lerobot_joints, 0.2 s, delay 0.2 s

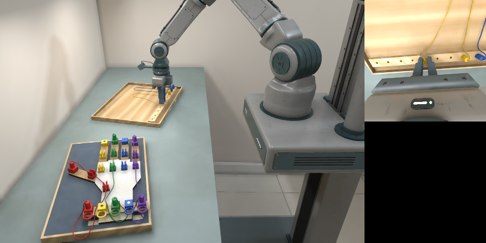R joints 60 52 34 102 -44 39 12, 483 -299 35, 0 0 -100, -23 -97 0, 11. Torso joints 573. Base. Camera 389 839 569, 1 -87 -49, -100 0 -1
{"j1.pos": 59.8, "j2.pos": 52.3, "j3.pos": 33.6, "j4.pos": 102.0, "j5.pos": -43.8, "j6.pos": 39.3, "j7.pos": 11.8, "grip.pos": 10, "t1.pos": 572.7, "forward.pos": 0.0, "left.pos": 0.0, "turn_left.pos": 0.0}

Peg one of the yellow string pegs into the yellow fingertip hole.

{"j1.pos": 59.8, "j2.pos": 52.3, "j3.pos": 33.5, "j4.pos": 102.0, "j5.pos": -43.8, "j6.pos": 39.4, "j7.pos": 11.8, "grip.pos": 21, "t1.pos": 572.7, "forward.pos": 0.0, "left.pos": 0.0, "turn_left.pos": 0.0}
